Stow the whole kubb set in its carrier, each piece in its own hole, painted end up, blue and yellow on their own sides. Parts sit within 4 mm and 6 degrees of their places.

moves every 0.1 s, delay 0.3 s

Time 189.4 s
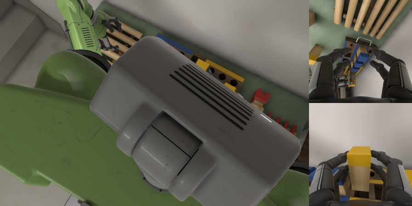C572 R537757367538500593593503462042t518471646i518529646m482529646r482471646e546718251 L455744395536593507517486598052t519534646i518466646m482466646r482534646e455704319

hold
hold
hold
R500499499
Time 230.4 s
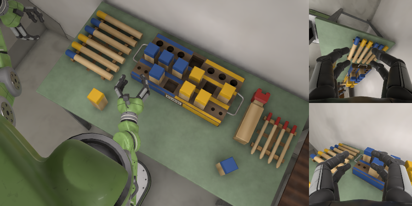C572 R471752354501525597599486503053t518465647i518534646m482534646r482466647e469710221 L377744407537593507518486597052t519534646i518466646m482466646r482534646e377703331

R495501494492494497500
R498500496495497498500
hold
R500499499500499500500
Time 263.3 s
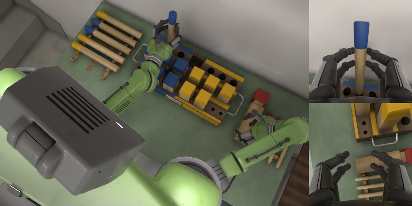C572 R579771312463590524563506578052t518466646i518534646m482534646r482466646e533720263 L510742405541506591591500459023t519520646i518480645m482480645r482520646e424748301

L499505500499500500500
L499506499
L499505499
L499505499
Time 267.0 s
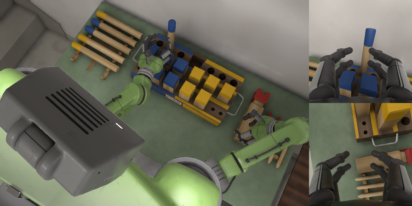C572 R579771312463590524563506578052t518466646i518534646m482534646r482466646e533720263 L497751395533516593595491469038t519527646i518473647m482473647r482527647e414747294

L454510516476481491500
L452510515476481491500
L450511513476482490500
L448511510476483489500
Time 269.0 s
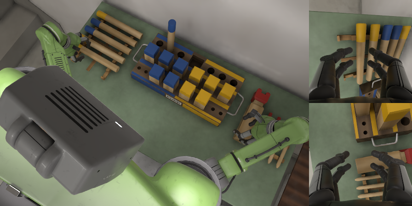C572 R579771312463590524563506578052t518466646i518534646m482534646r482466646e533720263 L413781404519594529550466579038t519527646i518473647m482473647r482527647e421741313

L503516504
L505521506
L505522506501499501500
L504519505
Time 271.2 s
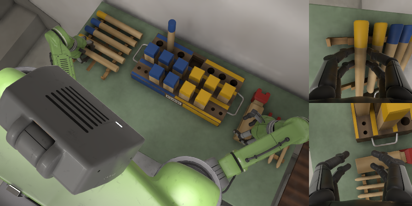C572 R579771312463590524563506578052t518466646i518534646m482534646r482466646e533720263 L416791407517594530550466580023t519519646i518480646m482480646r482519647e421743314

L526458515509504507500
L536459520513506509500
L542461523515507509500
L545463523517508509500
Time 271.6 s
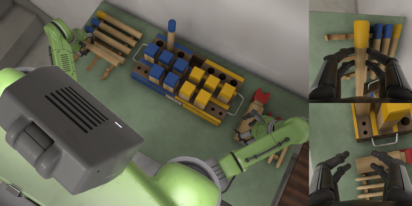C572 R578771312463590524563506578052t518466646i518534646m482534646r482466646e533720263 L422775411513592536555463575023t519519646i518480646m482480646r482519647e422741315

L546464523519508510500
L547467521519507510500
L549468519520508509500
L550469516520508508500
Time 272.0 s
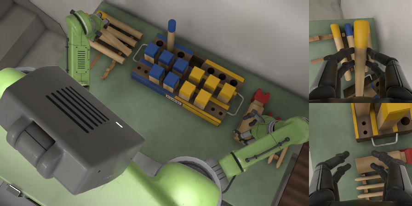C572 R579771312463590524563506578052t518466646i518534646m482534646r482466646e533720263 L440760422505583556568456559023t519519646i518480646m482480646r482519647e427740317

L551468514520508508500
L552470511519509508500
L554471507519510507500
L555472502519510507500
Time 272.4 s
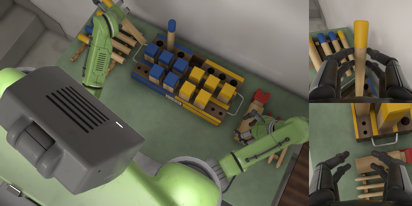C572 R579771312463590524563506578052t518466646i518534646m482534646r482466646e533720263 L458748429502567574578453541023t519519646i518480646m482480646r482519647e431740318

L555474497519510507500
L556475492518511506500
L556477486516512506500
L555480480514512506500
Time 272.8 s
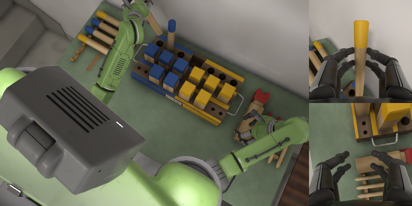C572 R579771312463590524563506578052t518466646i518534646m482534646r482466646e533720263 L484734432507542590589456514023t519519646i518480646m482480646r482519647e438740320

L553484474513513506500
L551487469512513505500
L551491464511513505500
L550495462510513505500
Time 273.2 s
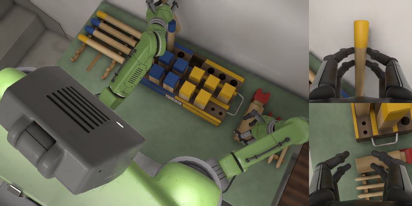C572 R579771312463590524563506578052t518466646i518534646m482534646r482466646e533720263 L506726426518526595592463493023t519519646i518480646m482480646r482519647e443740319

L548499460509514505500
L547502459508514504500
L546505458508513504500
L544508457508513504500
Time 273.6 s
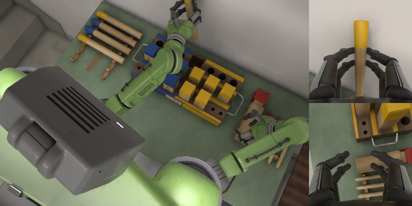C572 R579771312463590524563506578052t518466646i518534646m482534646r482466646e533720263 L528722411533513593592473471023t519519646i518480646m482480646r482519647e446741315

L543510456507514504500
L543511456507514504500
L542512456507514504500
L540515456506513504500
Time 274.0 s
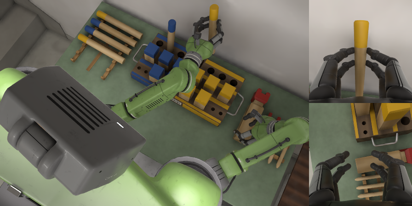C572 R579771312463590524563506578052t518466646i518534646m482534646r482466646e533720263 L549725394550506587586483452023t519519646i518480646m482480646r482519647e448742311

L537516458506512504500
L532518464505511503500
L524521472504509503500
L514522482502506502500
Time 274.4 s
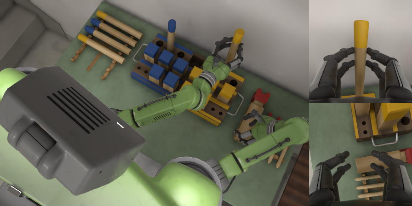C572 R579771312463590524563506578052t518466646i518534646m482534646r482466646e533720263 L569731373566501575575495434023t519519646i518480646m482480646r482519647e453742308

L505521493
L500515499
L498506500500501500500
L498501500
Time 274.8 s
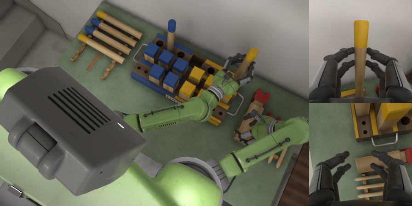C572 R579771312463590524563506578052t518466646i518534646m482534646r482466646e533720263 L577739364572500569569500428023t519519646i518480646m482480646r482519647e456743306

hold
hold
hold
hold
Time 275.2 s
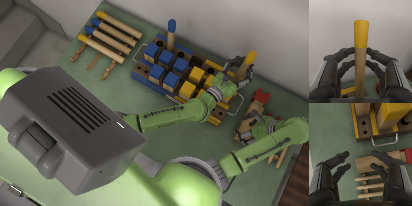C572 R579771312463590524563506578052t518466646i518534646m482534646r482466646e533720263 L577742364573500568568500427023t519519646i518480646m482480646r482519647e455743306

L498499500
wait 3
L498502500501500499500
L498505500
L498506500
L498505500
L498506500
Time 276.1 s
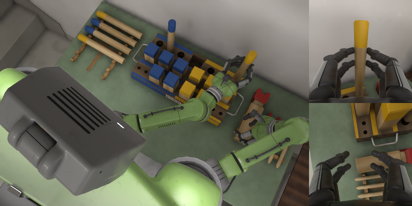C572 R579771312463590524563506578052t518466646i518534646m482534646r482466646e533720263 L577743364573499568568500427023t519519646i518480646m482480646r482519647e455744307

L498506500
L499507500
L499510499
L499512499
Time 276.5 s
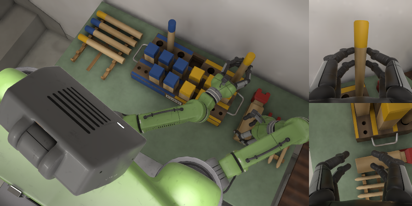C572 R579771312463590524563506578052t518466646i518534646m482534646r482466646e533720263 L577746365573499568568500427023t519519646i518480646m482480646r482519647e455744307

L498513499
L498512500
L499510500
L499508500
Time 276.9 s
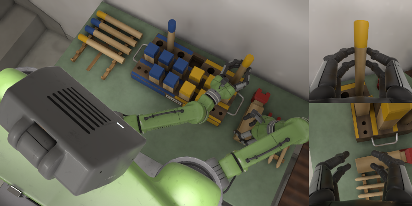C572 R579771312463590524563506578052t518466646i518534646m482534646r482466646e533720263 L577751364573499568568500427023t519519646i518480646m482480646r482519647e455745307

L499505499
hold
hold
L498499500
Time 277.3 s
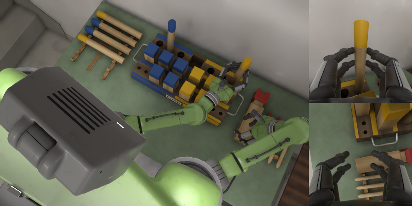C572 R579771312463590524563506578052t518466646i518534646m482534646r482466646e533720263 L577755365573499568568500427023t519519646i518480646m482480646r482519647e456745307

hold
Lt500482493i500527488m500526488r500474488
Lt500494498i500510497m500509497r500490497
Lt500501500i500499500m500499500r500501500
Lt500501500i500499500m500499500
Lt500501500i500499500m500499500r500501500
Lt500502500i500499500m500498500r500502500
Lt500505500i500495500m500495500r500506500
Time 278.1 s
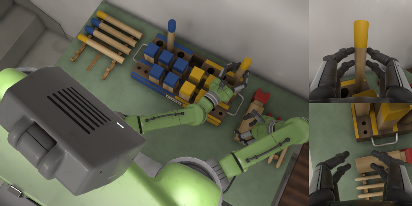C572 R579771312463590524563506578052t518466646i518534646m482534646r482466646e533720263 L577756364573499568568500427028t519522646i518478647m482478647r482522647e456745307

Lt500505500
Lt500503500
Lm500499500
L498499499
L492496493
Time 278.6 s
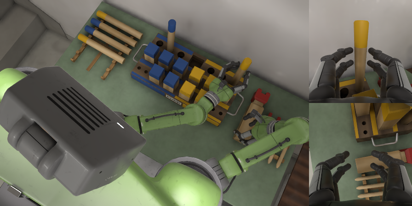C572 R579771312463590524563506578052t518466646i518534646m482534646r482466646e533720263 L577756364573499568568500427038t519527646i518473647m482473647r482527647e456745307

L483492486500499499500
L473490483498498499500r500499500
L465489485496496499500e469510492
L455492496492492499500e467509493
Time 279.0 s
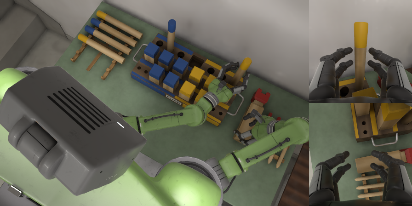C572 R579771312463590524563506578052t518466646i518534646m482534646r482466646e533720263 L574754362573499569569500427038t519527646i518473647m482473647r482528647e452746305

L448495507487488498500e468506495
L445497518483485498500
L445499524482483499500
L446501527481482499500
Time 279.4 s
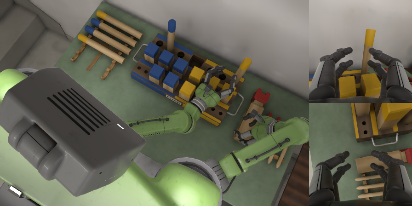C572 R579771312463590524563506578052t518466646i518534646m482534646r482466646e533720263 L556751360566507575575490435038t519527646i518473647m482473647r482527647e438749302

L447502527481482499500
L447502528481483499500
L447502528481483499500
L446502528481482499500
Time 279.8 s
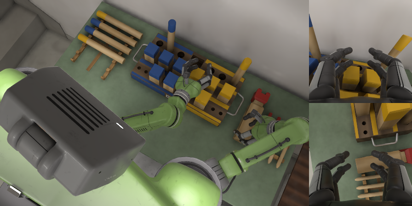C572 R579771312463590524563506578052t518466646i518534646m482534646r482466646e533720263 L533752370547527584588474459038t519527646i518473647m482473647r482527647e429749302

L446503528481482499500
L446504528481482499500
L446505528481483498500
L445506527481483498500
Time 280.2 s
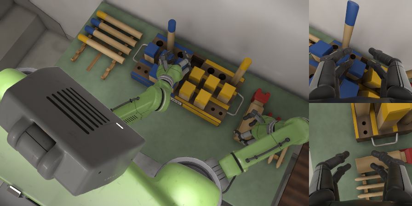C572 R579771312463590524563506578052t518466646i518534646m482534646r482466646e533720263 L514754380531547583593466485038t519527646i518473647m482473647r482527647e426748301

L445507526481483498500
L444508526482483498500
L444509526482483497500
L443510525482484496500
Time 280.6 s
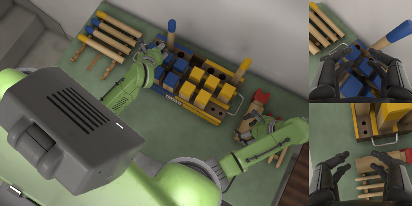C572 R579771312463590524563506578052t518466646i518534646m482534646r482466646e533721263 L488757392513570570591463520038t519527646i518473647m482473647r482527647e427745303

L443511524483484496500
L442512522483485496500
L441512522483485495500
L441513520484485494500
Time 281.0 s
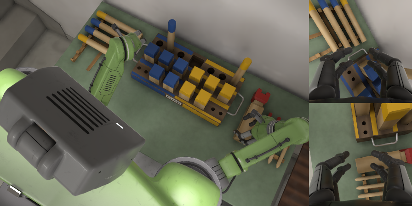C572 R579771312463590524563506578052t518466646i518534646m482534646r482466646e533721263 L465762402504585552581467548038t519527646i518473647m482473647r482527647e429743309

L442514519485486494500
L443515517486487494500
L447516515487488494500
L456519512489490495500
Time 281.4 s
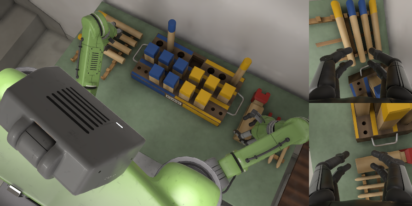C572 R579771312463590524563506578052t518466646i518534646m482534646r482466646e533721263 L441769410504595531566474570038t519527646i518473647m482473647r482527647e427740321

L467522510492493496500
L482522506496496498500
L495520503
L501512500
